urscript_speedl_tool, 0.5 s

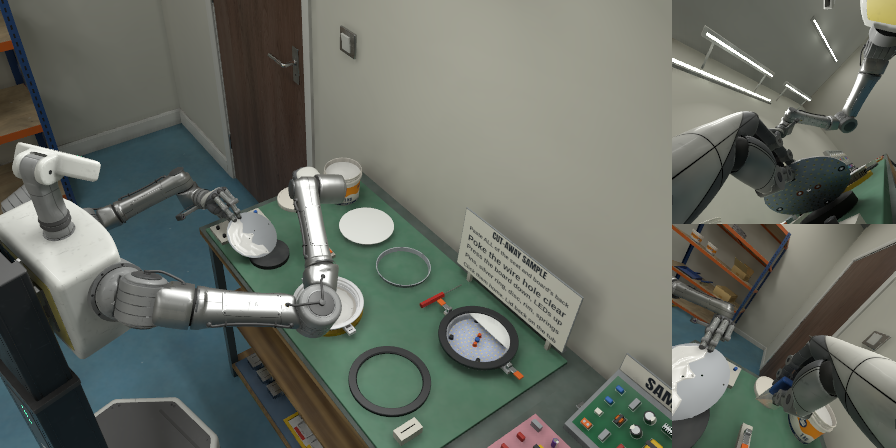R -100 1192 1470, -13 93 35, -41 -37 84, 3, tips 17 40 134, 26 59 135, 5 60 135, -11 46 60. L -306 1302 1503, 75 29 -59, -23 96 18, 0, tips 17 -40 133, 26 -52 135, 7 -52 134, -11 -47 60. Base. Camera 1402, 0 66 75, 100 0 0

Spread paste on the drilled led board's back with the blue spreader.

speedl(in_tool([0.129, -0.027, 0.057, -0.53, 0.30, -0.49]), a=5) # right
rq_move(255) # right
set_thumb([-0.002, 0.000, 0.000]) # right
set_index([0.000, 0.000, 0.000]) # right
set_middle([0.000, 0.000, 0.000]) # right
set_ring([0.000, 0.000, 0.000]) # right
speedl(in_tool([0.000, 0.000, 0.001, 0.00, 0.00, 0.00]), a=5) # left
rq_move(255) # left
set_thumb([0.000, 0.000, 0.000]) # left
set_index([0.000, 0.000, 0.000]) # left
set_middle([0.000, 0.000, 0.000]) # left
set_ring([0.000, 0.000, 0.000]) # left
set_base([0.000, 0.000, 0.000])
